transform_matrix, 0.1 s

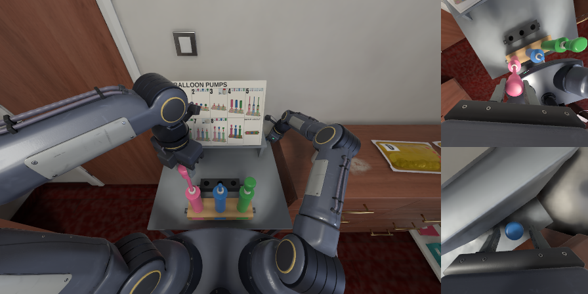R 667 -277 33, 17 29 -94, 86 -51 0, 62. L 273 96 369, 0 0 -100, -50 -87 0, 35. Base. Camera 49 -1 743, 63 0 -78, 0 -100 0
right matrix: 0.474 0.863 0.173 0.667 0.812 -0.505 0.293 -0.277 0.340 0.002 -0.940 0.033; gripper: 0.062
left matrix: 0.868 -0.497 0.004 0.273 -0.497 -0.868 0.000 0.096 0.004 -0.002 -1.000 0.369; gripper: 0.035
base: 0.000 0.000 0.000

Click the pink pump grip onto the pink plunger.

left matrix: 0.868 -0.497 0.004 0.273 -0.497 -0.868 0.000 0.096 0.004 -0.002 -1.000 0.362; gripper: 0.000
